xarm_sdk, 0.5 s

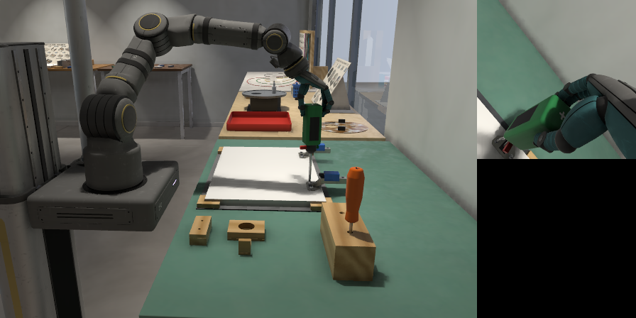R 544 187 224, 0 0 -100, 99 14 0, 37, tips 13 13 105, 20 62 106, 5 63 105. Base. Camera 416 -900 435, -6 95 -30, 100 6 -1
arm.set_servo_cartesian([544.0, 186.8, 223.8, -179.8, -0.1, 98.3])
arm.set_gripper_position(391)
arm.move_thumb(12.9, 12.6, 104.5)
arm.move_index(19.6, 61.8, 105.6)
arm.move_middle(4.5, 62.8, 105.1)
base.move(0.0, 0.0, 0.0)

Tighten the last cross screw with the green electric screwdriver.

arm.set_servo_cartesian([544.1, 187.2, 227.9, -179.7, -0.4, 106.8])
arm.set_gripper_position(233)
arm.move_thumb(17.9, 26.4, 102.9)
arm.move_index(18.9, 53.9, 104.3)
arm.move_middle(4.6, 56.3, 103.1)
